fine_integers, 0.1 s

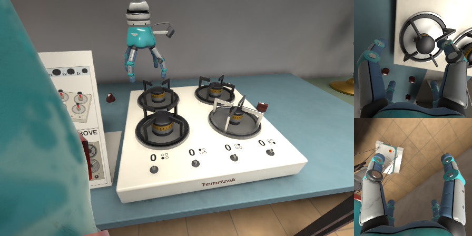R 304 -368 347, 1 1 -100, -49 -87 -1, 126, tips 0 -73 123, 72 0 123, 0 72 123, -72 0 123. L 347 507 157, 0 0 -100, 46 -89 0, 118, tips 0 64 123, 66 0 123, 0 -67 123, -67 0 123. Base. Head 52 38. Camera 130 68 340, 49 62 -61, 78 -62 0
30392,-36829,34704,-30299,7994,-132,12610,0,-7256,12321,7238,0,12328,0,7239,12327,-7238,0,12328,34743,50689,15714,30502,7488,-20,11807,0,6432,12271,6641,0,12280,0,-6715,12254,-6709,0,12251,0,0,0,9017,6588

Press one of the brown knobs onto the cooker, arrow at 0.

30372,-36826,34709,-30298,7994,-141,12610,0,-7253,12323,7235,0,12329,0,7235,12329,-7235,0,12329,32498,55050,15697,29506,10765,-25,9833,0,5632,12371,5341,0,12380,0,-5315,12354,-5309,0,12350,-11,0,1,8998,6581
